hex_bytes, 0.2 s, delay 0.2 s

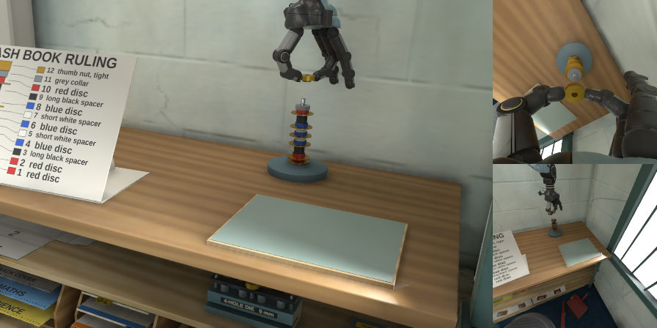R 143 161 1096, 0 100 0, 90 -1 44, 31, tips 0 -29 158, 30 95 176, 0 25 160, -30 96 176. Base. Camera 385, 1 32 95, 100 -5 0

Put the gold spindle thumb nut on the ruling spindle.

8377FC8E1800800800E55800800800800800800800800800800800800800800800
